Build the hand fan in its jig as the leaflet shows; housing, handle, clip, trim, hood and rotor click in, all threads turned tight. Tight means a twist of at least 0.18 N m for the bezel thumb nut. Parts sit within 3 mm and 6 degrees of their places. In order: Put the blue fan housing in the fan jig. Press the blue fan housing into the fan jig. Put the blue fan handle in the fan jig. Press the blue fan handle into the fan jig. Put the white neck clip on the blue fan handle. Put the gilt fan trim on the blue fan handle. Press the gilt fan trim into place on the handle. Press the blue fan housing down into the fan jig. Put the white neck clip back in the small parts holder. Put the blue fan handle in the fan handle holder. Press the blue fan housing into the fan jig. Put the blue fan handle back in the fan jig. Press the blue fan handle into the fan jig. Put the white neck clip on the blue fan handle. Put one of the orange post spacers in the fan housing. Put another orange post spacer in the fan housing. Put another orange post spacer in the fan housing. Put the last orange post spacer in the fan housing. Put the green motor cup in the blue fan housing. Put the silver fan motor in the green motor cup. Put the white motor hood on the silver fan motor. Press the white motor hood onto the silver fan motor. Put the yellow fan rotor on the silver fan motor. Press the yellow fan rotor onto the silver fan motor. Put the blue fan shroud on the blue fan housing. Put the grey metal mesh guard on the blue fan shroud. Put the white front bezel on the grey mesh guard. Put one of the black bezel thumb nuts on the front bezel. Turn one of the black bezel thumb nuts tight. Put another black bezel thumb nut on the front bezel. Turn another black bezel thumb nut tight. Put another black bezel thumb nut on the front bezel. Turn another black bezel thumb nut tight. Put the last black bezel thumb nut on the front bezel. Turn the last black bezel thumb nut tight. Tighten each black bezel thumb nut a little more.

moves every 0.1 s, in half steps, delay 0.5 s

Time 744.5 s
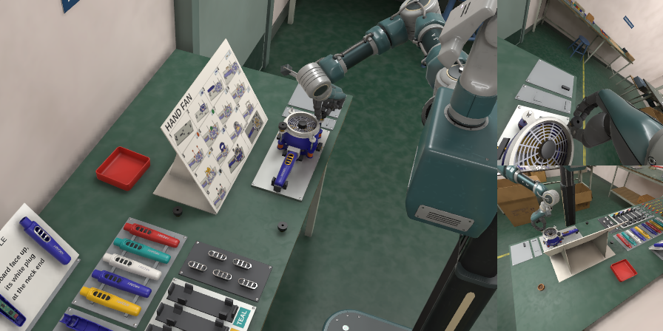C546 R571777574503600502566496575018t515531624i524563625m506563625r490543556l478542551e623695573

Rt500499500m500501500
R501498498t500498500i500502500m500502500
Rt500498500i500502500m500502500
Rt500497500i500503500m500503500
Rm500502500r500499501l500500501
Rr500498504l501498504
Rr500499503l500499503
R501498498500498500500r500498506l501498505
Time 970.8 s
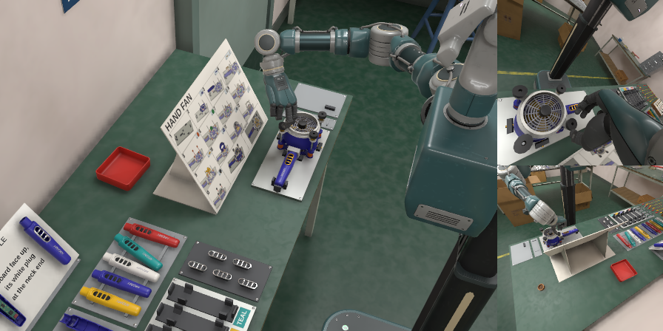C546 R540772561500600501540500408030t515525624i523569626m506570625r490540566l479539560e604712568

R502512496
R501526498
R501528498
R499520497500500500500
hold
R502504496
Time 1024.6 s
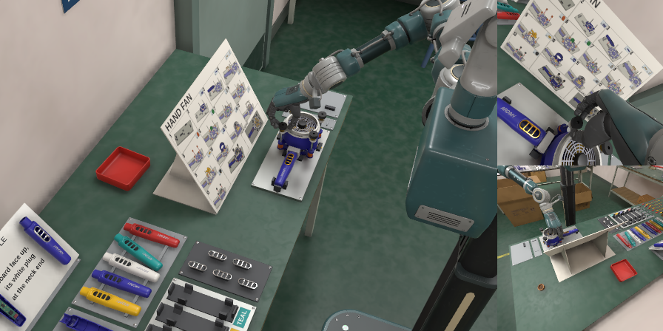C546 R540778561501600500404500526022t515528625i524565625m507565625r490541565l478539559e635691573

R501502498499544502500t503524492i498491497m499490496l501500497
R501502498501556503500r500500497
R501500498502562501500t506522492m500489495r500500497l500500498
R500500500500564500500l500500498e453504504
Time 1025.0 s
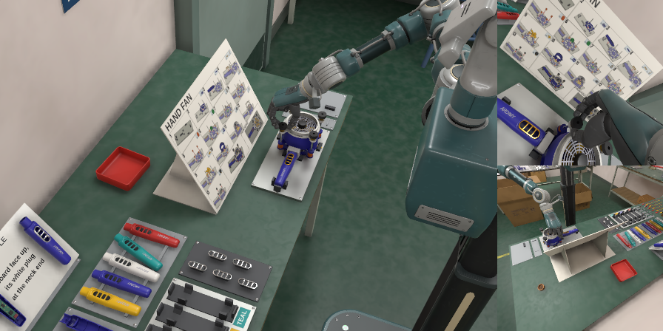C546 R540778561501600500404500527020t515528625i524563626m507563626r490541565l478539559e635691573

R502500501500564500500t509522493m499487495r499500497l500500498
R504500502501562498500
R504500500501554498500t512522493i499495498r500501497l500501498
R504500502503542499500
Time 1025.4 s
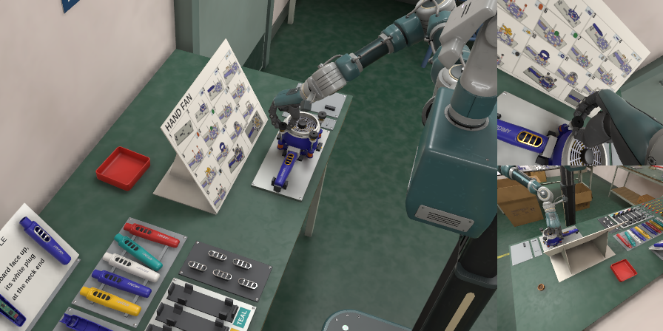C546 R540778560500600500415500552017t511531624i524562625m506564625r490541562l479540556e632693573

R506500502502524501500t515521493i498495498m500486494r500501498l500501498
hold
hold
R506498502501504498500t513516496i498496499m499489496r500501499l500501499
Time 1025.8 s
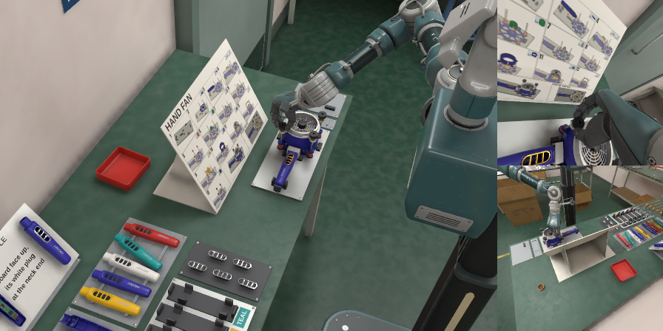C546 R540778560500600500445500583015t508532624i524560624m506565625r490540559l479540554e621694574

Rt505505499i499499500m499496499r500501500l500501500
Rt500499500i500501500m500501500r500500501l500500501
Rt500499500i500502500m500501500r500499501l500499501
Rt501498500i500503500m500502500
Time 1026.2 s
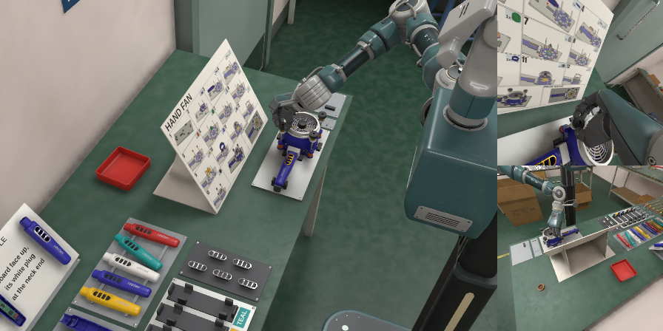C546 R540778560499600500460500592015t507533623i524559624m507565626r490541557l478541552e617695573

Rt501498500i499503500m500502500
Rt500496500i500503500m500504500
Rt500497500m500502500
hold
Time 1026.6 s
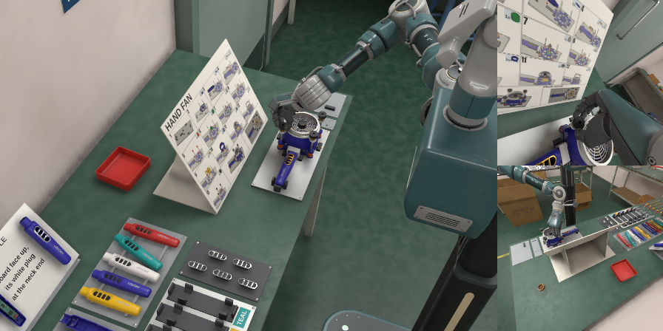C546 R540778560500600500461500592017t506531623i525560624m506567626r490542557l478541552e616695573

Rt503498500i500501500r500500502l501500502
Rt505499500i499502500m500499499l501498503
Rt506499500r500499506l501499505
Rt504499501i499502501
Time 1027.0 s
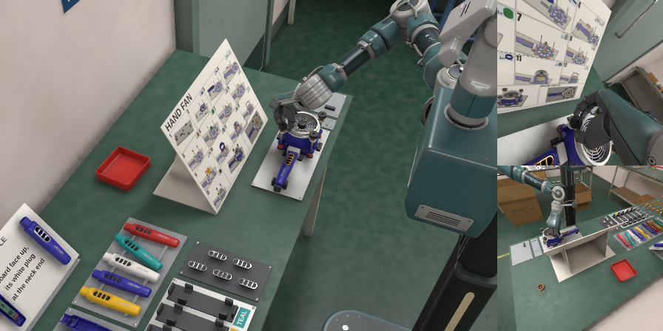C546 R541778561500600500462500593025t507528624i525565625m506569626r490541557l478541552e617695573

Rt503500501r500500502l500500504
Rr500500502l500500502
R502496496t501497500i500503500m500503500r500500502
R503474493t501491500i500509500m500508500l500500501
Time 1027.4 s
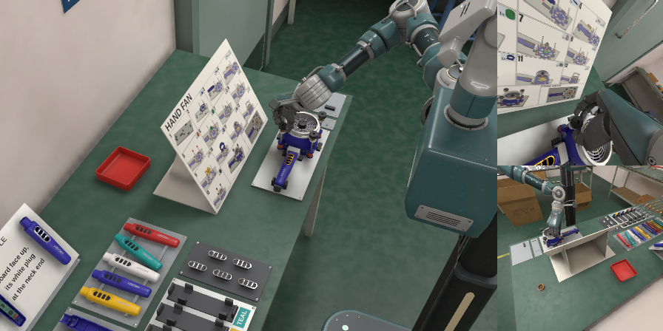C546 R541778561500600500462500593027t511526624i524567625m506569625r490541559l478540554e616695573

R506448490t501486500i500514500m500513500r500500502
R516426478t500487500i500513500m500512500e524472504
R522416468m500508500
R528414460
R529420456
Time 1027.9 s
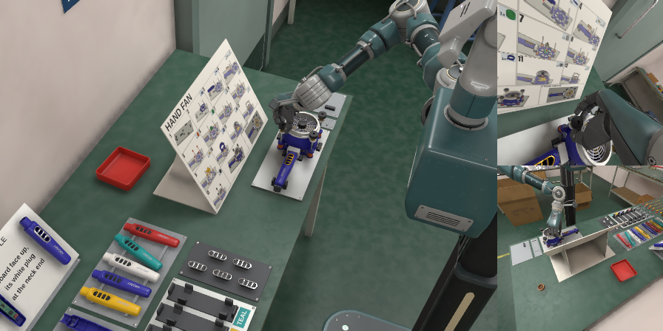C546 R540778561500600500462500593029t514525625i524569626m506569625r490540564l478539559e616695573

R527436461
R519454471
R512470481
R507482488
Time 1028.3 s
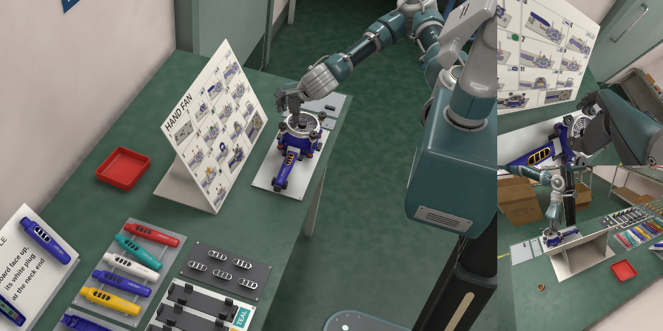C546 R543765557500600500462499593058t515510625i524584626m506583625r490540566l478539559e621691574

R505490493
hold
hold
hold
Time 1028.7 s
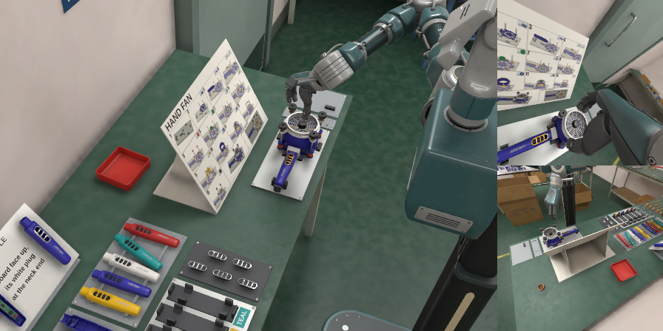C546 R548751550500600501462499593060t515509624i524584626m506584625r490540566l478539559e624688574

hold
hold
hold
hold
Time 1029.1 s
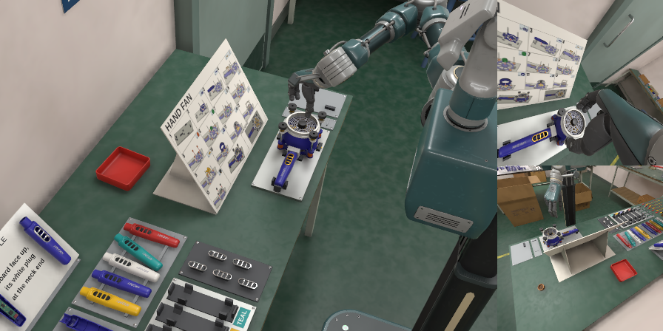C546 R549749548500600500462500593060t515509624i524584626m506584625r490540566l478539559e624688574

hold
hold
hold
hold
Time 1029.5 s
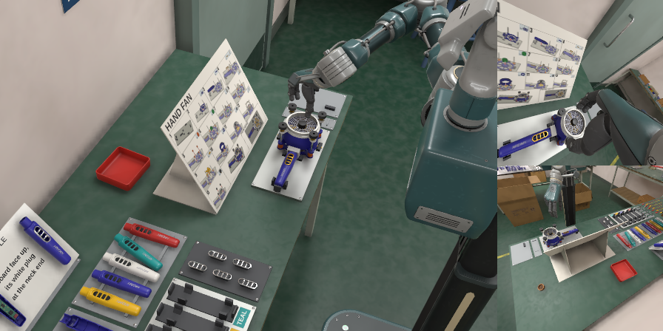C546 R549749548500600500462500593060t515509624i524584626m506584625r490540566l478539559e624688574

hold
hold
hold
hold
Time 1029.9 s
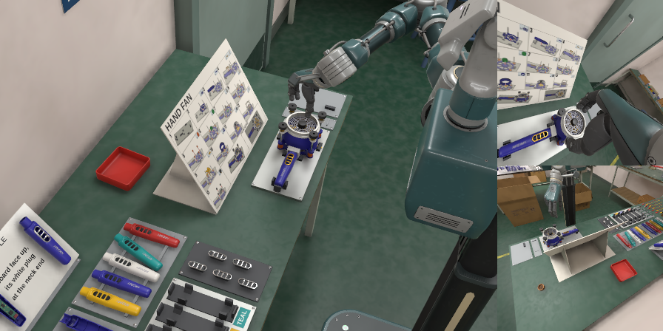C546 R549749548500600500462500593060t515509624i524584626m506584625r490540566l478539559e624688574

done
